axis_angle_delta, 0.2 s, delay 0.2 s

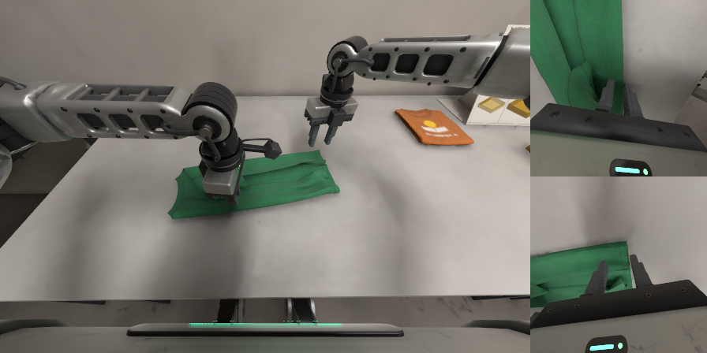R 514 -157 67, -1 2 -100, 22 -97 -2, 40. L 330 70 61, 0 0 -100, -99 10 0, 17. Base. Head 0 52. Camera 116 0 402, 62 0 -78, 0 -100 0

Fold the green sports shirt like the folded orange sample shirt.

right position: 0.3 0.0 -0.8; rotation: 0.88 0.47 0.00 2.1
left position: 0.8 -4.9 0.6; rotation: 0.01 -0.03 -1.00 16.5; gripper: 3.0
base: 0.0 0.0 0.0
head: 0.1 0.0
